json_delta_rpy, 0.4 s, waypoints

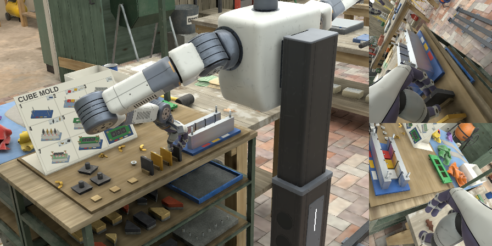R 396 -378 202, 0 0 -100, 74 67 0, 36, tips 15 21 124, 24 72 125, 6 73 125, -10 40 66, -21 39 60. L 369 106 59, 26 2 -97, -4 100 1, 24, tips 15 -28 125, 24 -66 125, 6 -66 125, -10 -40 66, -21 -39 60. Base. Camera -837 1092 861, 69 -59 -41, -67 -75 -4

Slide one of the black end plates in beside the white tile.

{"right": {"grip": 0.37, "thumb": {"thumb_x": 0.0, "thumb_y": -0.8, "thumb_z": 0.0}, "index": {"index_x": 0.0, "index_y": -0.2, "index_z": 0.0}, "middle": {"middle_x": 0.0, "middle_y": 0.1, "middle_z": 0.0}, "ring": {"ring_x": -0.1, "ring_y": -0.1, "ring_z": -0.1}, "little": {"little_x": 0.3, "little_y": 0.1, "little_z": 0.1}}, "left": {"position": {"x": -0.1, "y": 0.1, "z": 0.5}, "grip": 0.07, "thumb": {"thumb_x": 0.1, "thumb_y": -10.7, "thumb_z": 0.1}, "index": {"index_x": 0.0, "index_y": 8.5, "index_z": 0.1}, "middle": {"middle_x": 0.0, "middle_y": 8.6, "middle_z": 0.1}, "ring": {"ring_x": -0.3, "ring_y": -0.1, "ring_z": 0.4}, "little": {"little_x": 0.3, "little_y": 0.0, "little_z": 0.6}}, "base": {"forward": 0.0, "left": 0.8, "turn_left": 0.0}}
